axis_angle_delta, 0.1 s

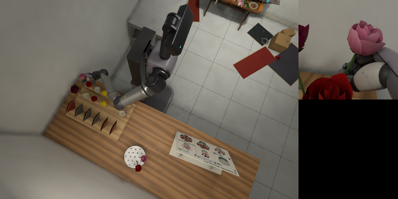R -476 -312 122, -26 -72 -64, -96 22 14, 0, tips 13 36 104, 18 46 105, 3 46 105, -11 40 102. Base. Camera 176 -488 1427, -10 21 -97, 90 44 1

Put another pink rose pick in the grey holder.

position: -0.1 0.1 0.6; thumb: 0.0 0.6 -0.2; index: -0.1 -0.2 -0.1; middle: 0.0 -0.2 -0.1; ring: 0.0 0.0 0.0
